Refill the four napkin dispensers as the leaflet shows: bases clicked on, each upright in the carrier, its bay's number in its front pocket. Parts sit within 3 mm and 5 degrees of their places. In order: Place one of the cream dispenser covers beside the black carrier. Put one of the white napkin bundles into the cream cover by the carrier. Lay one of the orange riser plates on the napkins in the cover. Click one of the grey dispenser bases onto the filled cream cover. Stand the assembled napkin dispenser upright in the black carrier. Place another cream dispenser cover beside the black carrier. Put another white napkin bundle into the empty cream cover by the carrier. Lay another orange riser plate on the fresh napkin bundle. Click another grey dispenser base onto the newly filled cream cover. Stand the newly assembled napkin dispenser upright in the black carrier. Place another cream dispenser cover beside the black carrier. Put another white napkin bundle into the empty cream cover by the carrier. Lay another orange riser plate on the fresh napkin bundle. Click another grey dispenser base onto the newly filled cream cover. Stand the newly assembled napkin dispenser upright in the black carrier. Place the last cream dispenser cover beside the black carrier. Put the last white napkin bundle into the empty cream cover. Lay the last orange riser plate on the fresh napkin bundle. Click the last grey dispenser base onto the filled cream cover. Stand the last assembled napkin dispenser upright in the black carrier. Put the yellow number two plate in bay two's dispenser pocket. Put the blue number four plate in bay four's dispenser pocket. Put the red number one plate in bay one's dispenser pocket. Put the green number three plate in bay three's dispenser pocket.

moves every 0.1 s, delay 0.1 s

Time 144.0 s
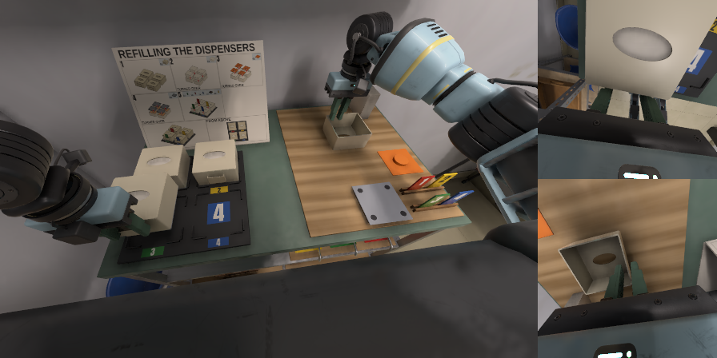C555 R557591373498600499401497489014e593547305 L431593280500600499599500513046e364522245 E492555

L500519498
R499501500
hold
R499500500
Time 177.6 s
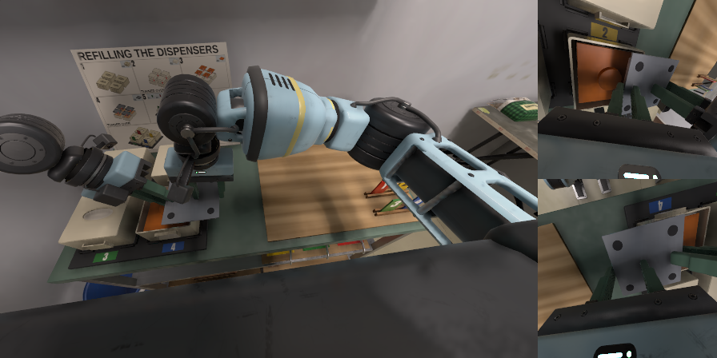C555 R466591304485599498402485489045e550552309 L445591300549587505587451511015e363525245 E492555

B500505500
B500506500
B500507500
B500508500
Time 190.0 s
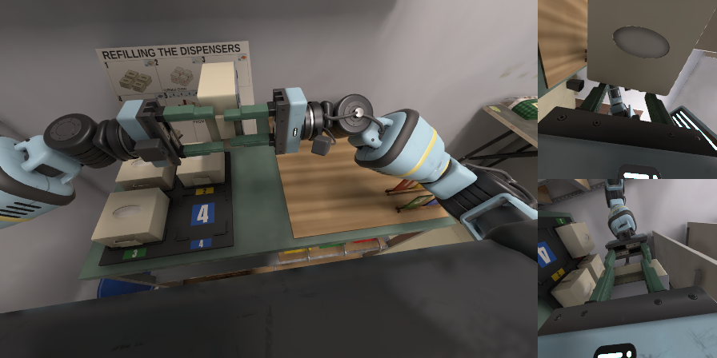C555 R483553316401501489499400501047e603578291 L480553314599500510500400501065e369561255 E492555

hold
L500499501
R500499499501500501500
L500500501500500500465
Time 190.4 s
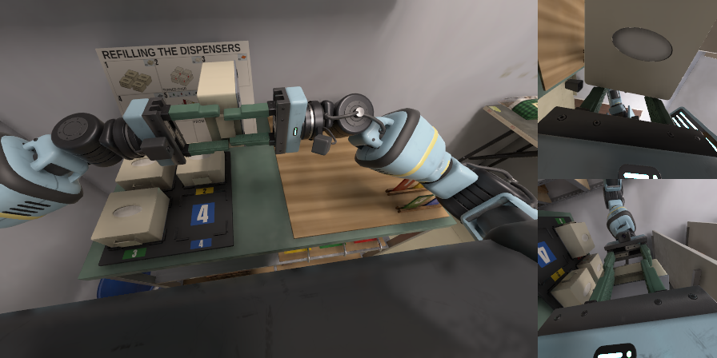C555 R483553316401501489499400501047e603578291 L482553314599499510499400501065e370562256 E492555

hold
hold
hold
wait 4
R500500499500499500517
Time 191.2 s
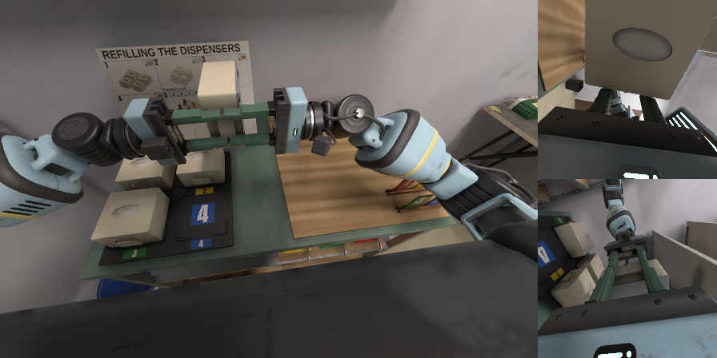C555 R483553316401501490499400501047e603578291 L482553314599499510499400501046e371562256 E492555

hold
hold
hold
R506500500
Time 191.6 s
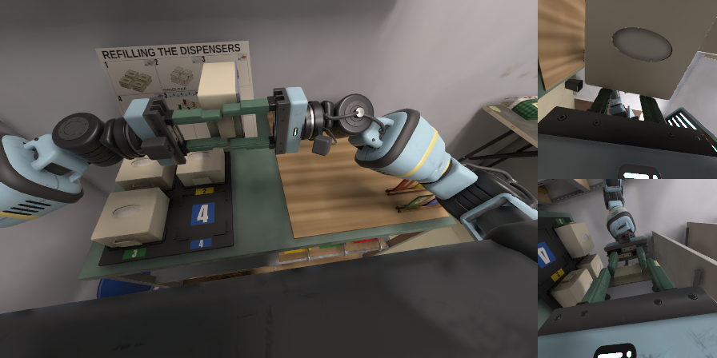C555 R483553316401501489499400501064e603578291 L481553315599499511499400502046e371562256 E492555

R518500500
R530502500500501496500 L499502496500500504500
R539506501499503489500 L497508491499500512500e494487495
R541511501499504478500 L493517484497500522500e491477493
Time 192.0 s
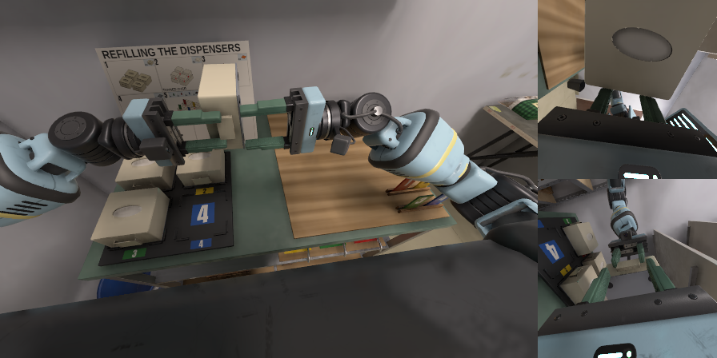C555 R492554316401505490495400501064e609577287 L481554313599504510504400502046e370561256 E492555

R539517501498506467500 L488525477496501532500e490467494
R538521502497508461500 L483531473495500540500
R542522504497510456500 L480533471495500544500
R546522504496510454500 L478533470495500545500
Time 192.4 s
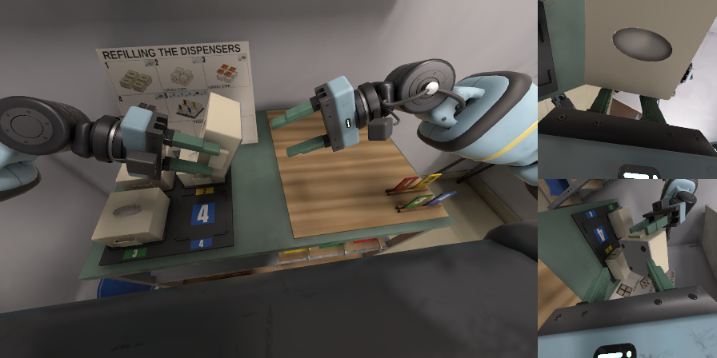C555 R509561316414551499449414508064e623557284 L475566304585552508552415508046e366548254 E492555

R547520504496510454500 L476532470494500545500
R549519503496511454500e484467516 L476532470494500544500e519466528
R552518502495512456500e484471514 L476533470494501542500e526470533
R556517501494514463460 L479536474495501537500
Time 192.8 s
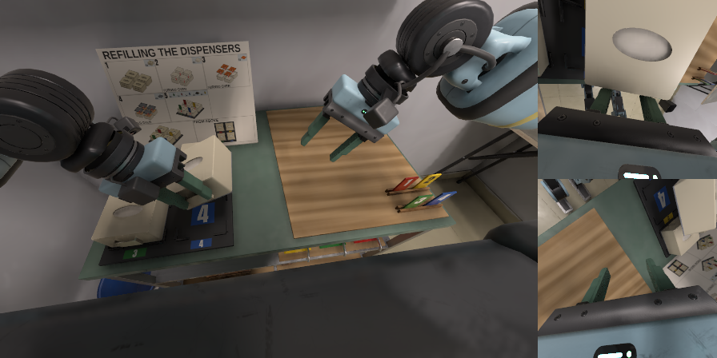C555 R530570317464593503410464525064e620541289 L464580291535594503593465513046e371532261 E492555

R561516501492519475460 L485542481497501528500
R563516501492523488464 L492542488498501517500
R564516500492526499500 L497534493499500508500
R563516500493528505500 L499521497
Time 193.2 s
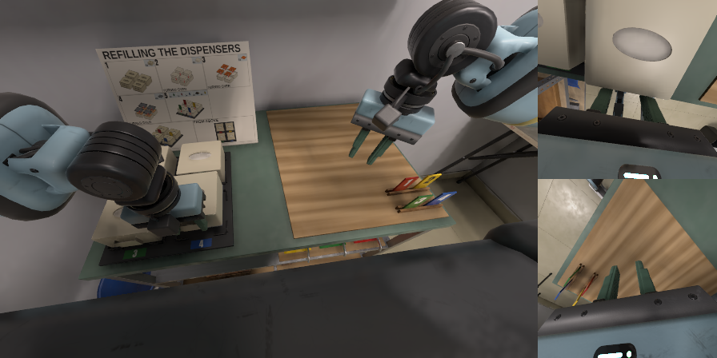C555 R556576317493600497416495554023e624538285 L458597284500600499599500513046e382530273 E492555

R563515501493529507500 L500509498
R562515502494529507500
R563515503494529507500
R562515503494528507500
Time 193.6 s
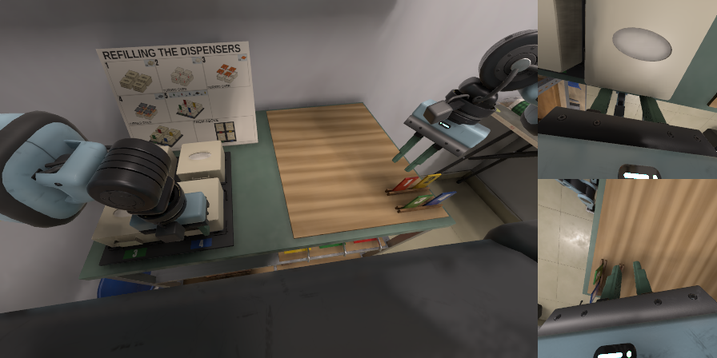C555 R583583317480598493447495585022e639541263 L458601284499600499599501514046e383533274 E492555

R560514503494527507500
R552512503495523506500
R537509502497517504500
R522505501498511502500
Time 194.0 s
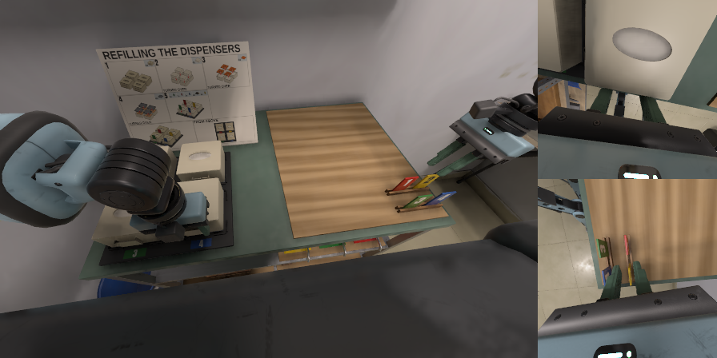C555 R607589318468595495482499598022e645541247 L458601284499600499599501514046e383533274 E492555

R509502501
hold
hold
hold
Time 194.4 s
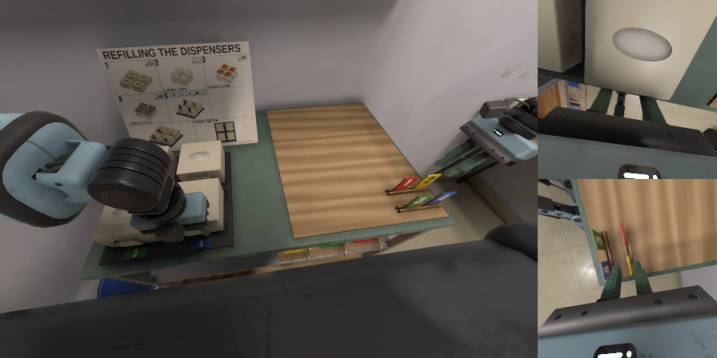C555 R611589318466594496489500599022e645540244 L458601284499600499599501514046e383533274 E492555

hold
hold
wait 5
R500509501 L500504501
R500517501500501500500 L501509501501501500500e502501502
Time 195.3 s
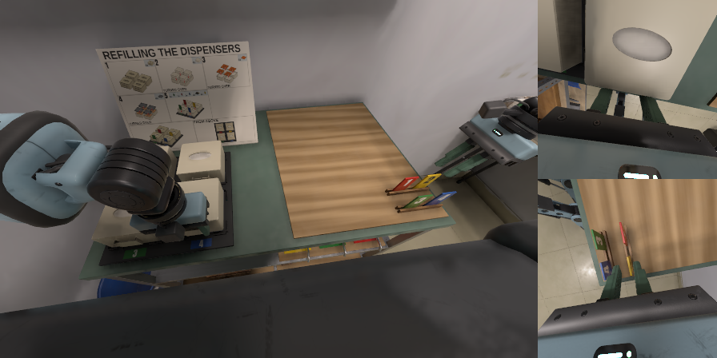C555 R611590318467594497488499599022e645540245 L458601284499600499599501514046e383533274 E492555

R500519501 L501510500
R500516500 L500506500501500500516
R500511500500500500500
R500507500500500500478 L500500500
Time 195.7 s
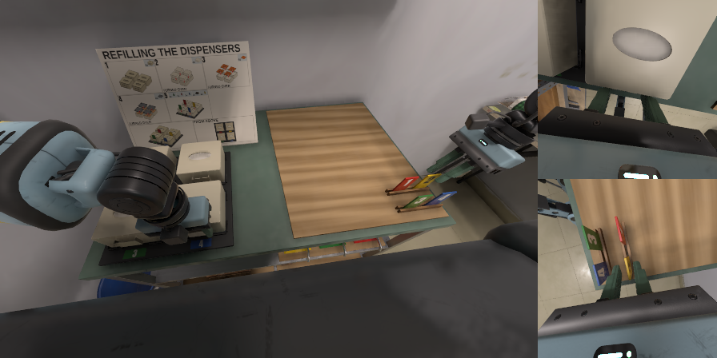C555 R611597318467594497489500599022e645541245 L458604284499600500599501513058e383534275 E492555

L500491499
R500499500 L500481498
R500489500 L500473498
R500477500 L500470502500500500460
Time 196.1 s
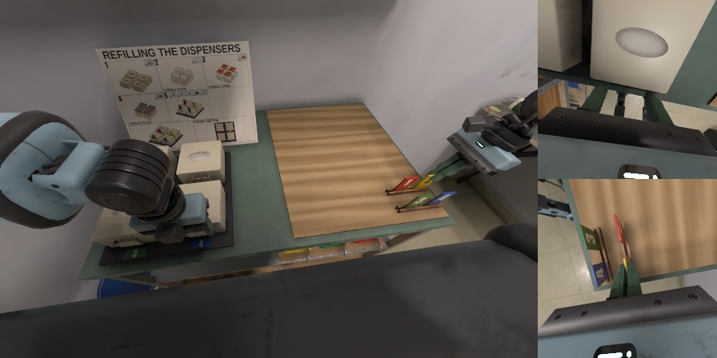C555 R611598318467594496489500599003e645541245 L458599283499600500599501513062e383532274 E492555

R500462500 L498478513500500500460
R498452500 L495490525500500500460
R491449501 L493498535500500501460e502498502
R481455501499500501500 L493502538500500500466e505500504
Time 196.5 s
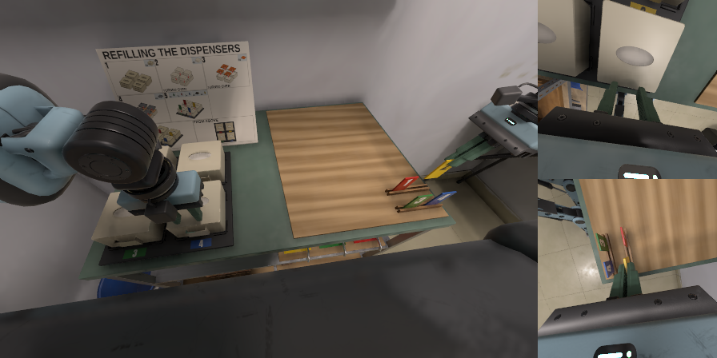C555 R610580318466594497489499599003e645540245 L457591291499600500599501513027e382528273 E492555

R467468501 L495508530500500500500
R455483501500499502500e495498519 L497514517
R448494501500499502500e494498520 L498516507
R446500501500500502500e493498522 L499514502
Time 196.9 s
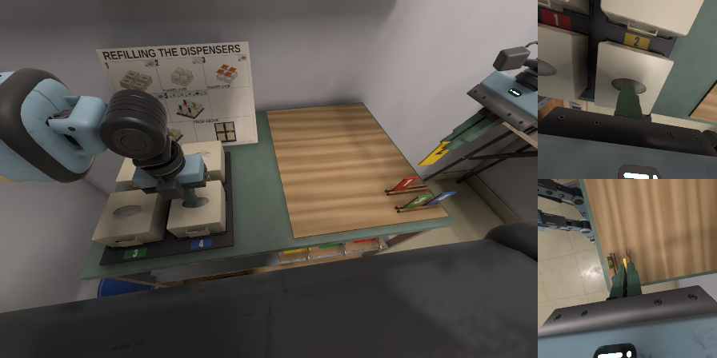C555 R595569319465594497489499599003e643540252 L455596302499600499599501513000e384530275 E492555

R446504500500500502500e491500523 L500511500
R446504501500500503500e489500525 L500507500
R446504501
R445504501500500502500
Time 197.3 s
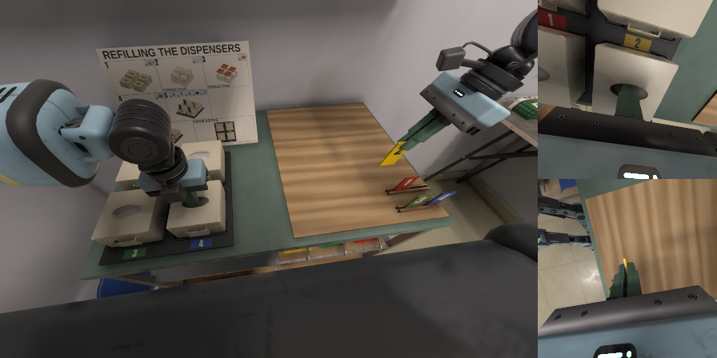C555 R571570320462593496489499599003e639539263 L455599302499600500599501513000e384531276 E492555

R445504501500500502500 L501503500
R446504502500500503500 L503502500
R446504502 L504502500
R445504501500500502500e473499532 L504503500
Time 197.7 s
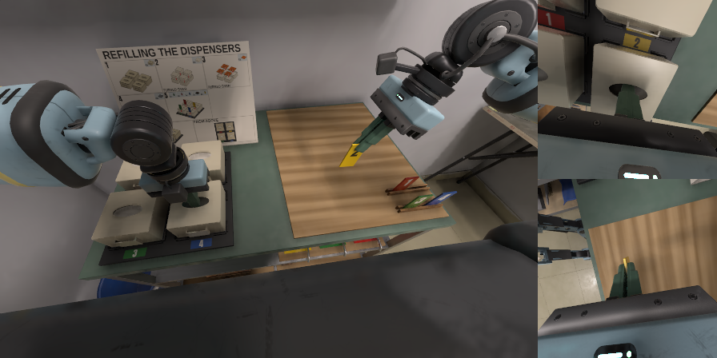C555 R548572321460591496489499599003e631539277 L456599302499600500599501513000e385531276 E492555

R445503501500500502500e469499532
R446503502501500503500e467500530 L500500500
R445504502e464499529 L500490500
R446503501500500502500 L500478500
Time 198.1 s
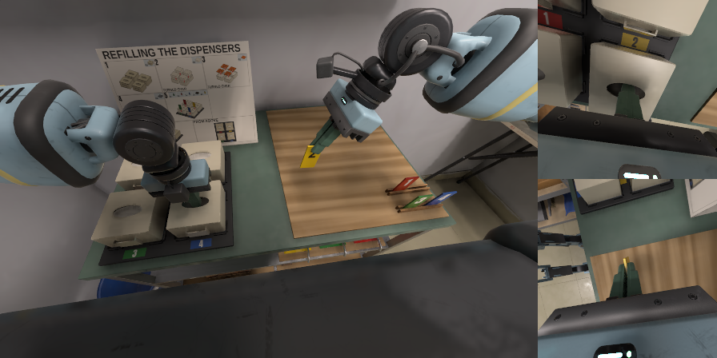C555 R524573322457590496489499599003e618539291 L457599301499600500599501513000e385531276 E492555

R445503501500500502500 L497470502500499499500
R445504501500500502500 L491471503499496498500
R445504501501500502500 L477477510497489495500
R445504501501500503500 L462486516495481492500
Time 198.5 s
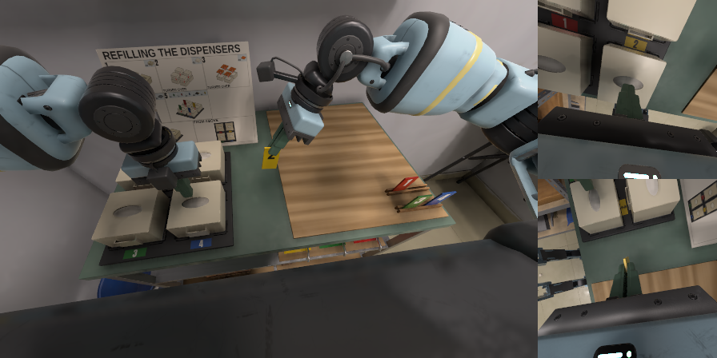C555 R500575323455589496488499599003e600540303 L454587303501600499598499517000e383527274 E492555

R445504501e455498514 L450490521493475490500e471506468
R446504501500501502500 L445490524492473489500e474505468
R446503501500501502500 L443489526493472488500
R447504501500500502500 L443490526493471488540
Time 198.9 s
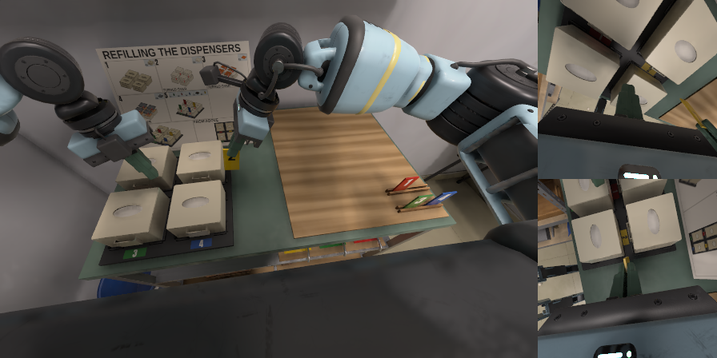C555 R476577324452588496489498599003e580539309 L433582313518598492584489553000e372529262 E492555

R452507501501500502500 L442491526492471488540
R460509502501500502500 L443489526493471488540
R475514501 L443489527493471489540
R489517501 L443489527493471489540e501501503
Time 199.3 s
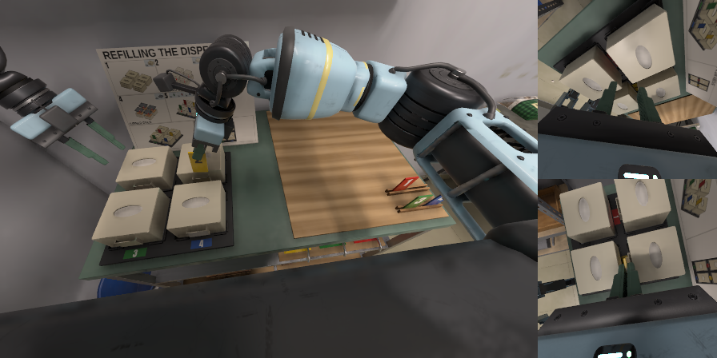C555 R457580325451587496489498599003e561541311 L408578324539592494551484584044e366533254 E492555

R497512501 L445489527493472489540e505499509
R500504501 L450489525494475490540e509498516
L461493519495481492530
L473496514497486495500
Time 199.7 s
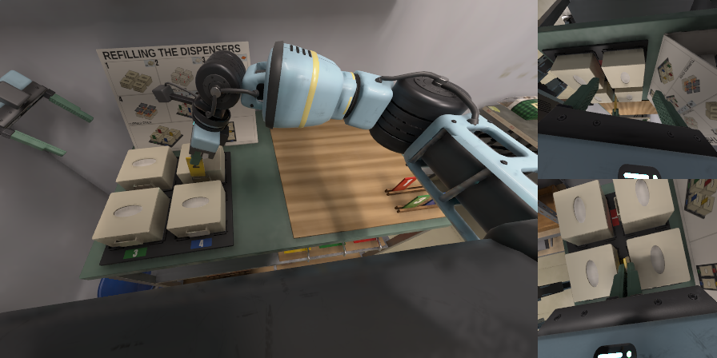C555 R455585325450587497489497599003e558544311 L386573336554584503513489599101e368534257 E492555

L487499507498493498500
hold
L501500501
hold
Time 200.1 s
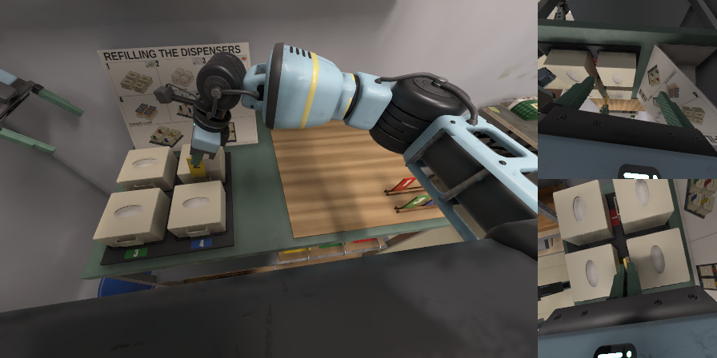C555 R456585325450587497489498599003e558544311 L381573339557582506503491600110e371534261 E492555

hold
L500500500
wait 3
R500502502
R500503503
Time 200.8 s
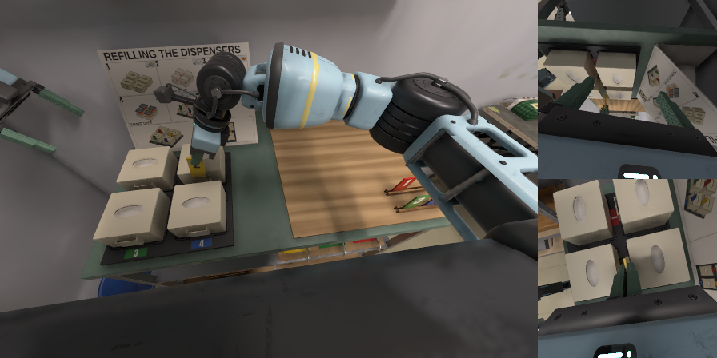C555 R456585325450587497489497599003e558544311 L381573339557582506503491600110e371534262 E492555

R500505501
R501505500
R502504500
R502502500500500499500
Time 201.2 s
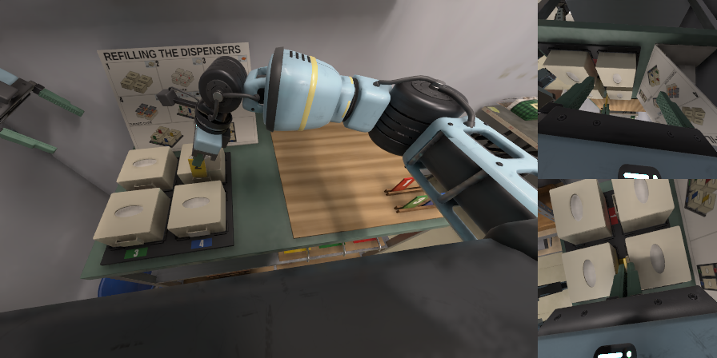C555 R456587326450587497489497599003e558545311 L381573339557582506503491600110e371534262 E492555

R500502500500500496500
R497503500500500494500
R496504499501500493500
R496504499501500494500
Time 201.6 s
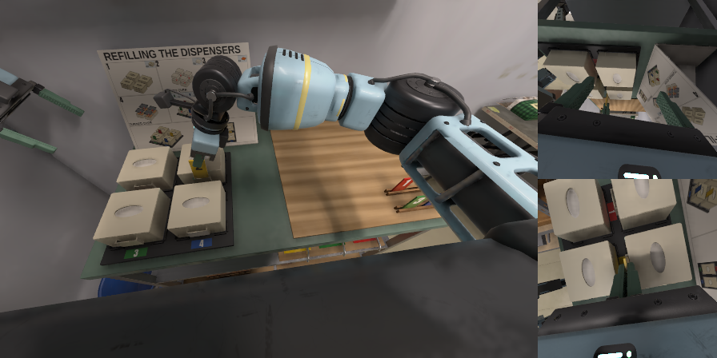C555 R455588326456590496489498599003e555544311 L381573339557582506503491600110e371534262 E492555

R497503500500500495500
R498504500500500495500
R498505499500500495500
R497505499500500496500
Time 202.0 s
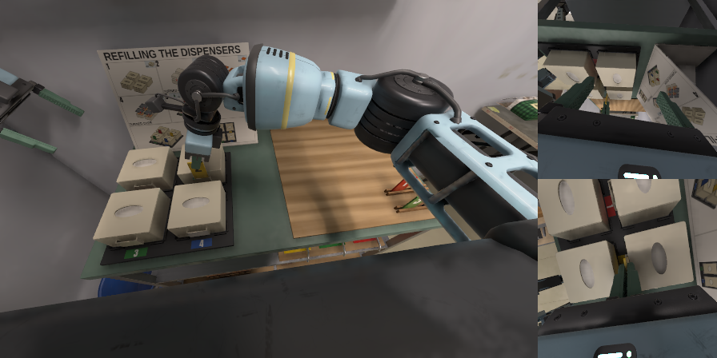C555 R454590325463593497488499599003e550542310 L381573339557582506503491600110e371534262 E492555

R498505500
R499505499
R500506500
R501505500499500499500
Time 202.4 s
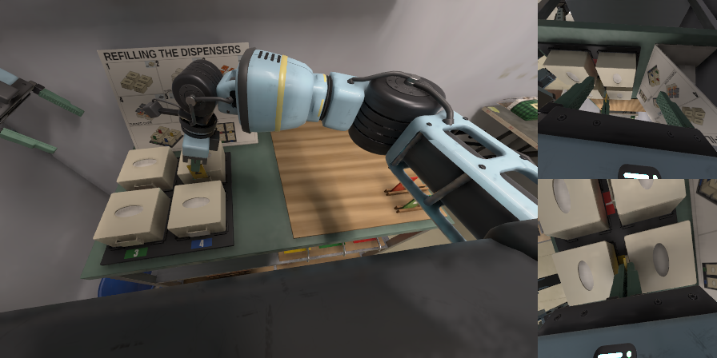C555 R453592325465594497488499599003e547542310 L381573339557582506503491600110e371534262 E492555

hold
R500500500500500500500
hold
hold
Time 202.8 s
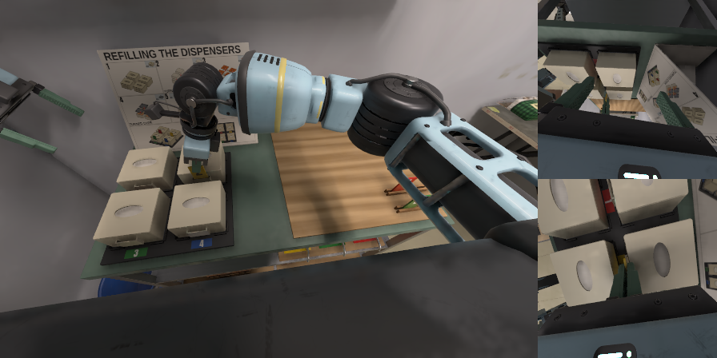C555 R454593325466594496488500599003e547543310 L381573339557582506503491600110e371534262 E492555

R500500500500500500515
hold
hold
hold
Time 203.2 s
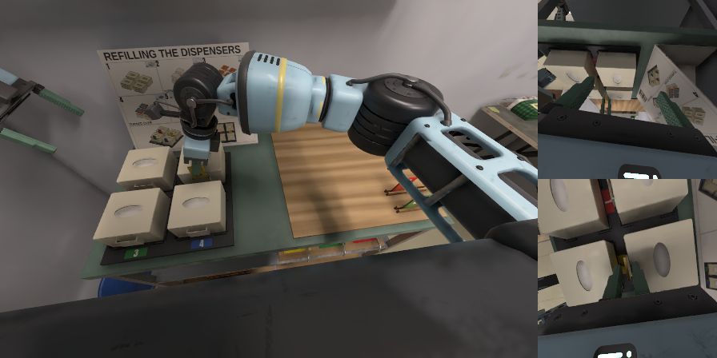C555 R454593325466594496488500599018e547543310 L381573339557582506503491600110e371534262 E492555

R501494500
R503483499
R512476499500500500504
R527477497500500499500
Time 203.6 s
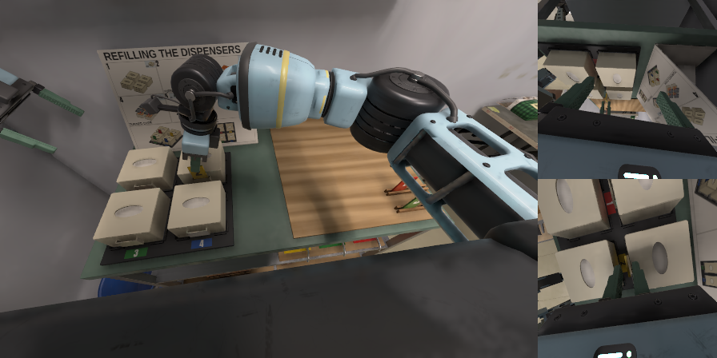C555 R455588325466594496488500599018e548541310 L381573339557582506503491600110e371534261 E492555

R544485496500500498500
R557495494500500498500
R566501493500500498500
R569503492500500498500
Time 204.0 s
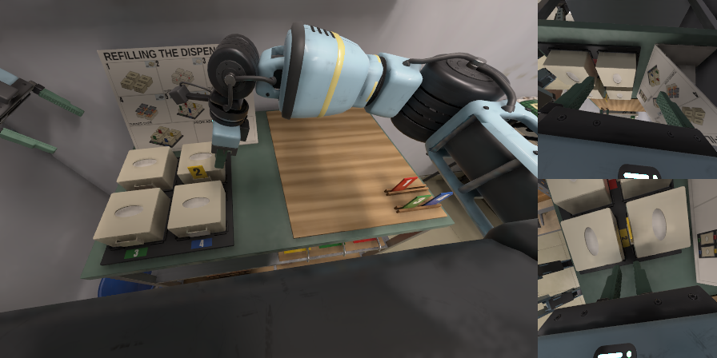C555 R475583323468595497489499599022e564538311 L381573339557582506503491600110e371534262 E492555

R568504492500500498500
R568504492499500497500e562499484
R569504493499499497500
R568504493500499497500
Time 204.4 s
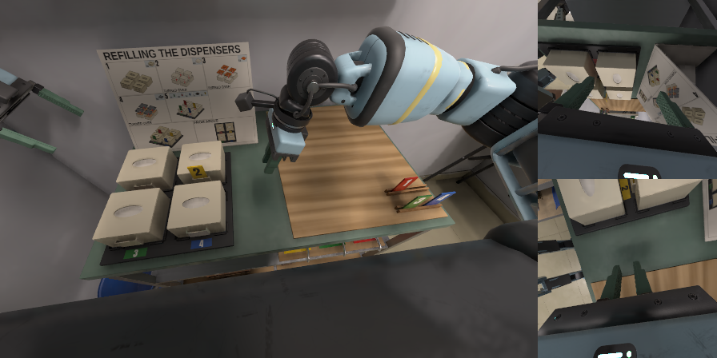C555 R504584319471596497489499599022e592538306 L381573339557582506503491600110e371534261 E492555

R568503493500500497500
R569504492
R568504492500500497500
R569504493500500497500e547499454
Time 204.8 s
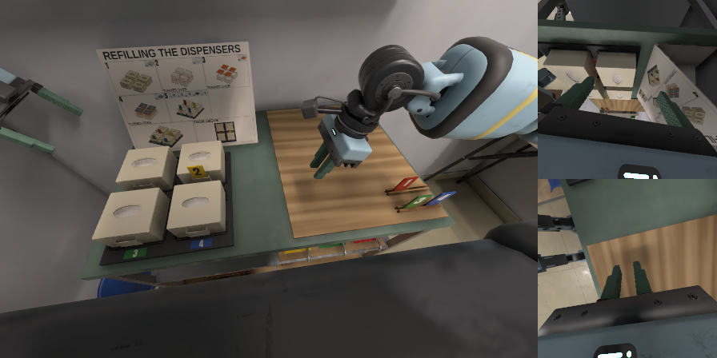C555 R533586315474596498489499599022e616539292 L381572339557582506503491600110e371534261 E492555

R568503493500500497500
R567503493
R567503493500500497500
R568504492
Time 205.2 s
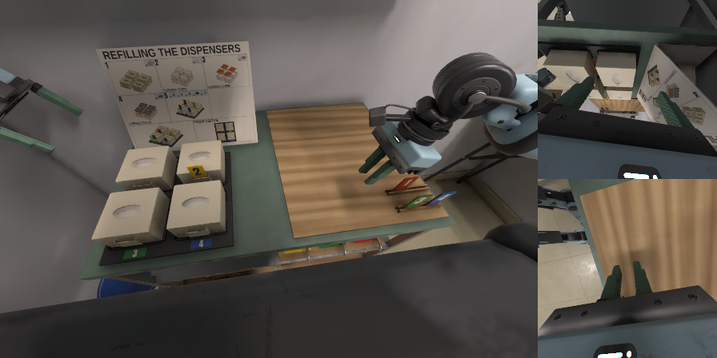C555 R562587311477597498489499599022e635540270 L381572339557582506503491600110e371534261 E492555

R568503493500500497500
R568503493500500497500
R566503493500500497500
R564503494
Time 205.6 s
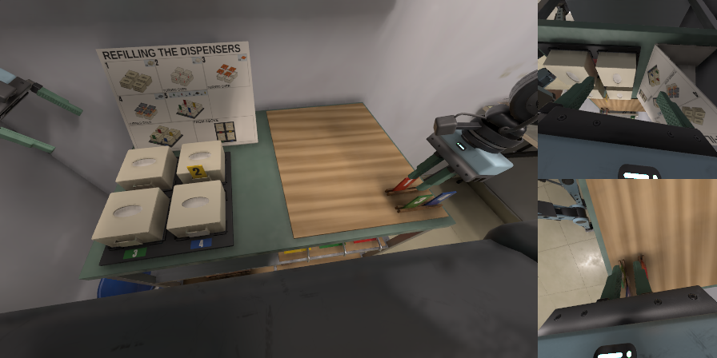C555 R591588307480598499489499599022e645540247 L381572339557582506503491600110e371534261 E492555

R554503495500500498500e505501470
R539502496500500498500e503502481
R522501498e501502491
hold
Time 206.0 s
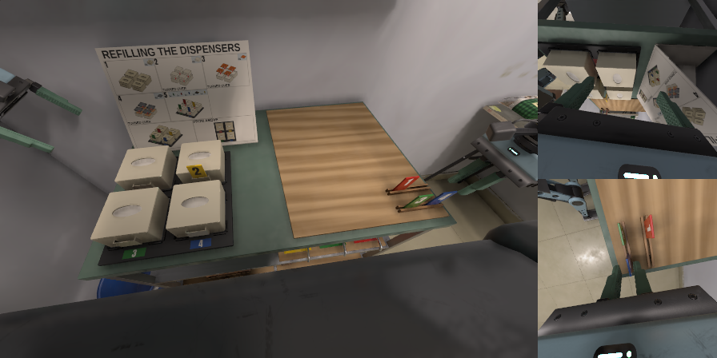C555 R612588304482598499489499599022e647540233 L381572338557582506503491600110e371534261 E492555

hold
R499500500
hold
hold
hold
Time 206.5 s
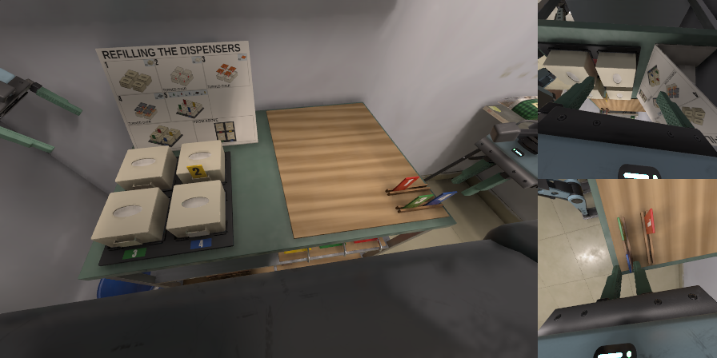C555 R613589304483598499489499599022e647540232 L381572338557582506503491600110e371533261 E492555

hold
R500509501
R500518502499500499500
R500520501
R500517501
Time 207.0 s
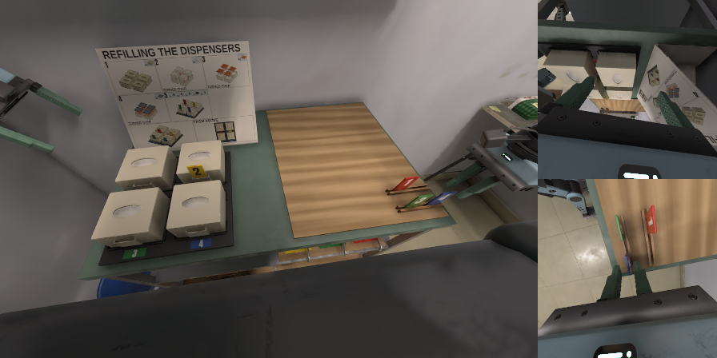C555 R613593305484599498489501599022e647540233 L381572338557582506503491600110e371533261 E492555

R501512500
R500507500501500500478
R500503500
hold
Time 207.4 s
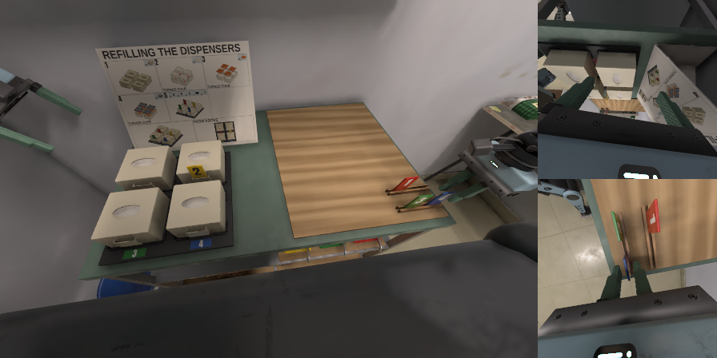C555 R613598305484599498489500599015e647540233 L381572338557582506503491600110e371533261 E492555

hold
R500499500
R500489500
R500476500
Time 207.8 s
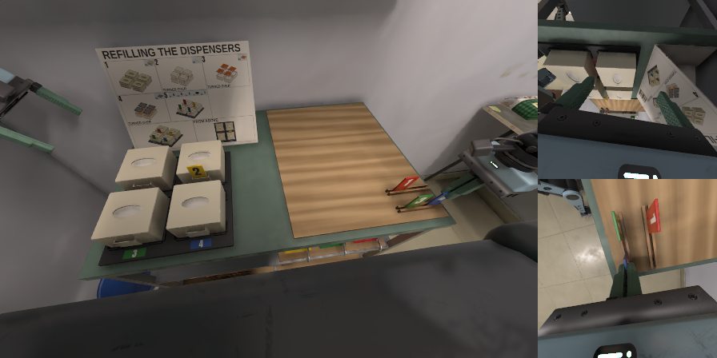C555 R613597305484599498489500599003e647540233 L381572338557582506503491600110e371533261 E492555

R499459500
R497447500
R489447498499500501500
R477456497
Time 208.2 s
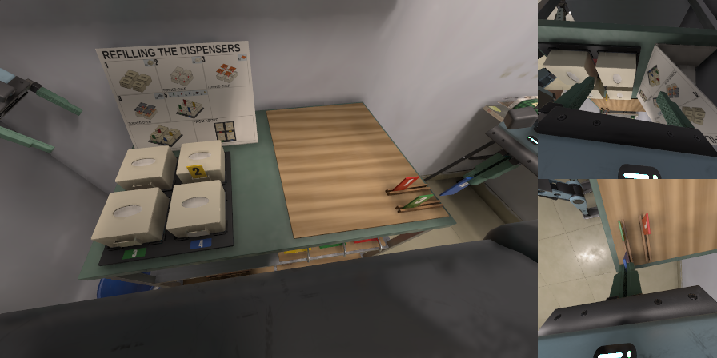C555 R612579305483599499489499599003e647539234 L381572338557582506503491600110e371533261 E492555

R461472495499500501500
R448487493500500502500
R439497492
R437503492500500503500
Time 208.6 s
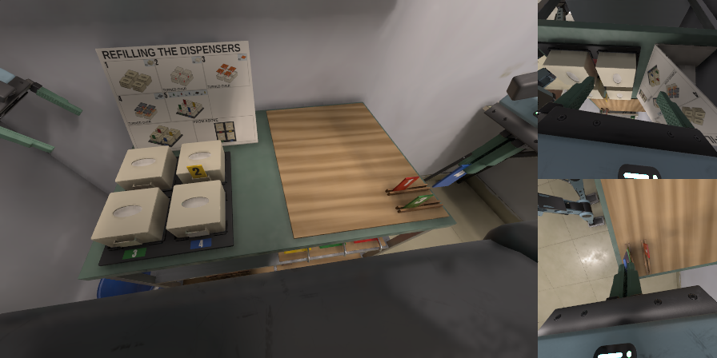C555 R594568303482598499489499599003e646538242 L381572338557582506503491600110e371533261 E492555

R436505491e489495535 Le499500500
R436505491500499503500
R435504491500499503500
R435506491499500503500
